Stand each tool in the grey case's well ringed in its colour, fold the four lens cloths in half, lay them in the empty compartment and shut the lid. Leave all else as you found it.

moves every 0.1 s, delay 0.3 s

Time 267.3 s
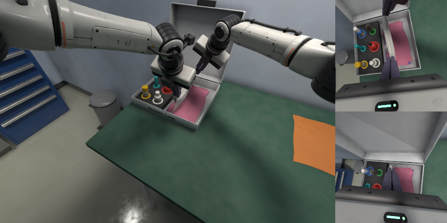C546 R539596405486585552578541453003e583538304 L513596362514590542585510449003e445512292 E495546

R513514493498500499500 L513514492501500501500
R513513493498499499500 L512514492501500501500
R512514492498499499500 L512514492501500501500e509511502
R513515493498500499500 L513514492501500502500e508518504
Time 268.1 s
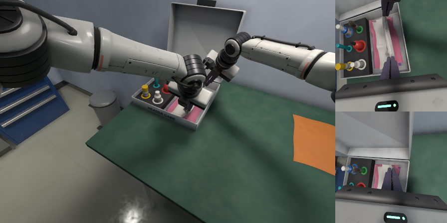C546 R551608398489587547580536452003e593541300 L525608355511588545585515449003e455518293 E495546

R506507497 L506507496e503509501
R505505498 L504505498e501507501
R503504498 L503504498e501506501
hold
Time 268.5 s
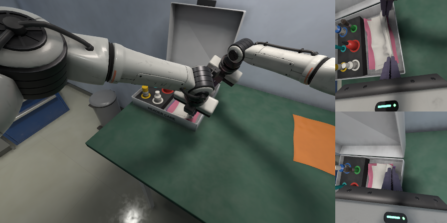C546 R554613396489588546580535452003e596543299 L529612353510588546585517449003e458523293 E495546

R501501500
hold
R500500500
hold
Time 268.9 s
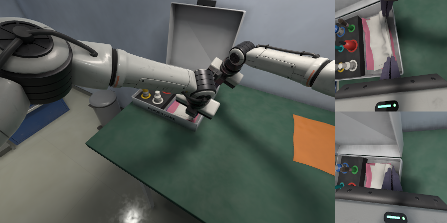C546 R556614395489588546580535452003e597543298 L530614352510588546585517449003e459526293 E495546

hold
R500500500500500500513 L500500500500500500514
hold
hold
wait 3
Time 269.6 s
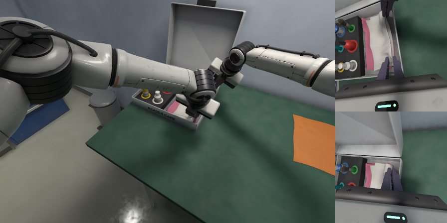C546 R556614395489588546580535452014e597544298 L530614352510588546585517449017e459526293 E495546

hold
R500498500 L500498500
R500496500 L500496500
R500492500 L500493500
R500489500500500499500 L500489500
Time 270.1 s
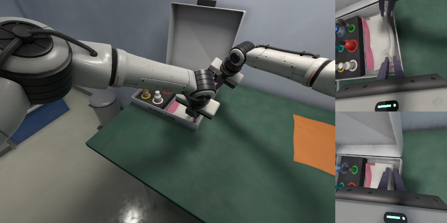C546 R555614395489588546580535452016e597544298 L530614352510588546585517449017e459526293 E495546

R500486500 L500486500
R500485500 L500485500500500499500
R501484500 L500485500
R501484500499500500500 L500484500
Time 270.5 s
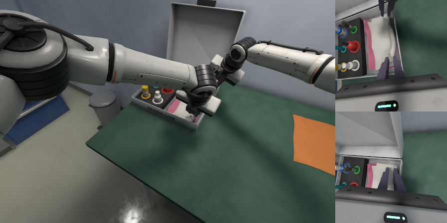C546 R555610395490588546581534452016e597542298 L530610352510588546585517449017e458524293 E495546

R503486497498501500500 L499485499499501500500
R507488494498503500511 L497487498499502499503
R515493489498507500500 L495490498499503499500
R521497484497511501521e515492492 L493494497498504499504
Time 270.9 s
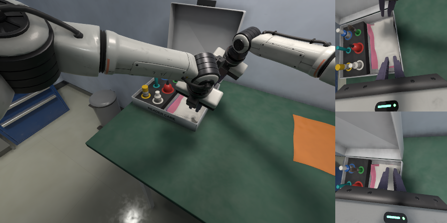C546 R556603395490589545581534451016e598539298 L530603352511588546585516449017e457521293 E495546

R527500479495514503500 L490496496498506499500
R529501475494515503510 L489497495498507499500
R531502474494515503500 L489498495498507500500
R531502475494515503510 L489498495498507500504
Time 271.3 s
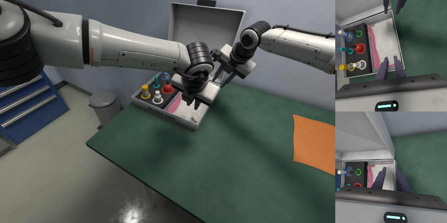C546 R563601389495590543573533440037e602536296 L527599351515589544582514444021e452518293 E495546

R531502475494516503500 L488498495498507499500
R530502475494516502510 L488497495498507499500
R530503474494516502500 L489497495498507499500
R531503474494516503510e516497484 L489498495498508499505
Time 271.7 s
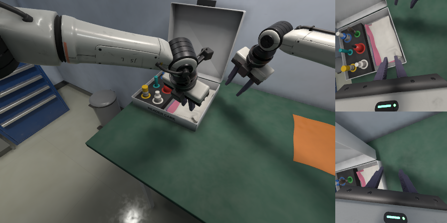C546 R576601378499593536555530422057e612535289 L522598349520590539575512435025e443517293 E495546

R531502474494515503500 L488499494498507499500
R530501475494515503511 L488498494498507499500
R530502474494516503500 L488497495498507500500
R530502474494516503510 L488498495498507500504
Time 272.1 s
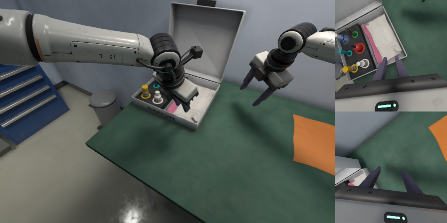C546 R590602366503596527533525409076e620535281 L517597347526590534568509427030e434518293 E495546

R530502475494515502500 L488498494498507499500
R530502475494515502510 L488498495498507499500
R529502474494515503500 L488497495498507499500
R530502474494516503510 L489497494498507499504
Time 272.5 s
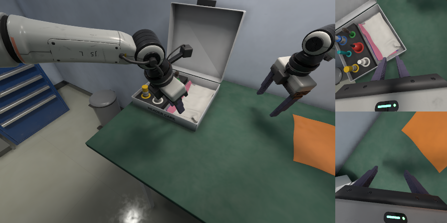C546 R603603355504598518510518402097e626535273 L511596344530591529560506420034e427519292 E495546

R530502474494516503500 L489498494498508500500
R529502475494515502511 L488498495498507500500
R527504477495514502500 L489498496498506499500
R524506480495513502500 L491498496498506499500
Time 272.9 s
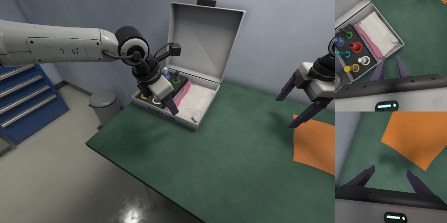C546 R616604344503600509485509401117e631536266 L506595342534591523551503414038e419520290 E495546

R519511484496512501500 L494499497499504500500
R514516489498509501500 L496499499499502500503
R510519493499507500500 L498500499
R508520495500507500500
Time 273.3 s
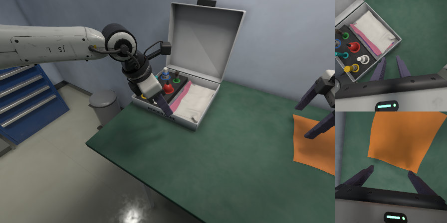C546 R627606334500600501465501406128e634537259 L502594340537591517542500409038e414522289 E495546

R506520497500506500500
R505517498500504500500e501500500
R502512499500503500500e501499500
R501506499e500500499
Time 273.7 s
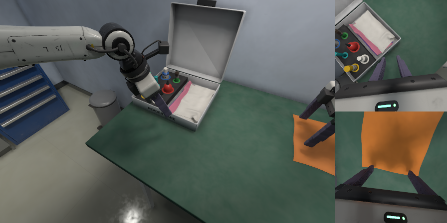C546 R632614331500600500454500411128e635539256 L501594340537591516541499409041e413523289 E495546

R501503499e501500499
hold
hold
hold
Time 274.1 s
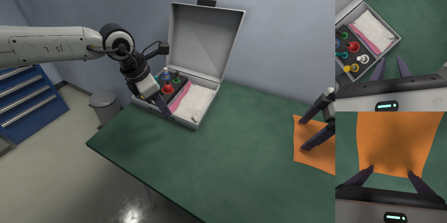C546 R633619330500600500451500413128e635539256 L501594340537591516541499409041e413523289 E495546

R500504500
R500507500
R500507500
R500504500
R500503500
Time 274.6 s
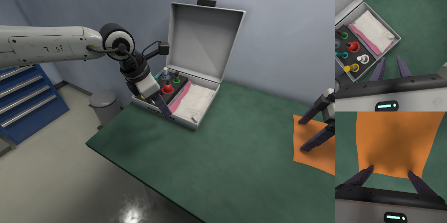C546 R633620330500600500451500413128e635539256 L501594340537591516541499409041e413523289 E495546

R500503500
hold
hold
R497502501
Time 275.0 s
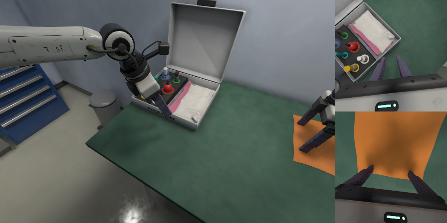C546 R633622330500600500451500413128e635540257 L501594340537591516541500409041e413523289 E495546

R493502502500499500500
R485502503500496500500
R478502504500495500500
R473502503500494500500
R470502502500493501500
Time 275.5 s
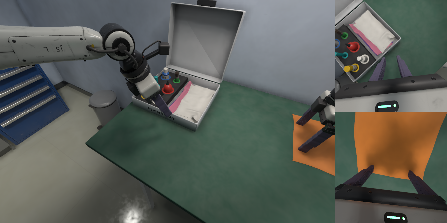C546 R632622331500600500451500413128e635540257 L501594340537591516541500409041e413523289 E495546

R469502500500493501500
R468502498500493501500
R468502497500492501500
R468502496500493501500
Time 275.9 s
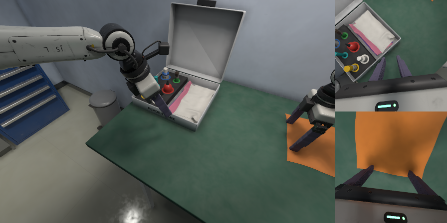C546 R622622332500600500460500409128e634540259 L501594340537591516541499409041e413523289 E495546

R468502495500493501500
R468502494500493500500e497498507
R469502494500492500500e497497507
R469502493500493501500
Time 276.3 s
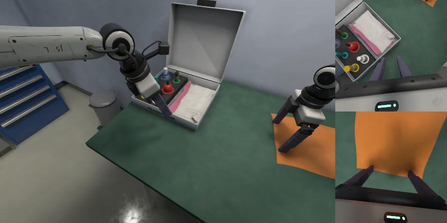C546 R609622331500600500470500405128e633540261 L501594340537591516541499409041e413523289 E495546

R469502492500493501500
R470502491500493501500
R470502490500493501500
R470502489500493501500
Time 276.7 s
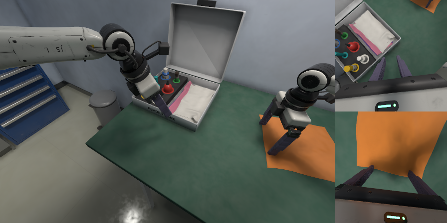C546 R596622329501600500481500402128e632539264 L501594340537591516541499409041e413523289 E495546

R470502488500493501500
R471502488500493501500
R471502487500493501500e494498510
R471502487500493501500
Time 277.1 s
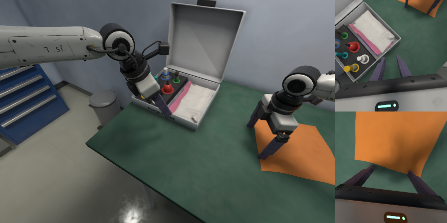C546 R584622325500600500491500400128e630540268 L501594340537591516541499409041e413523289 E495546

R471502486500494501500
R473502485500494501500
R473502484501493500500
R473502483501493500500
